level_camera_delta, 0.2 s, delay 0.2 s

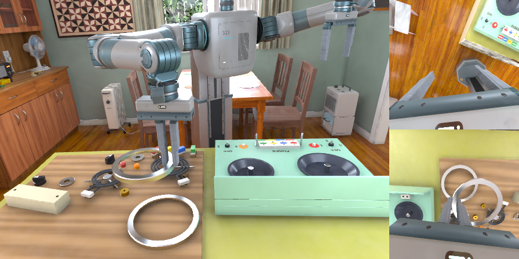R -80 333 571, -1 100 -1, -99 -1 16, 15. L 572 178 1095, 0 100 0, -89 0 -46, 128. Base. Camera 507, -2 40 92, 100 5 0

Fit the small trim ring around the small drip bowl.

R617500521500535499485 L500500500 B500500500
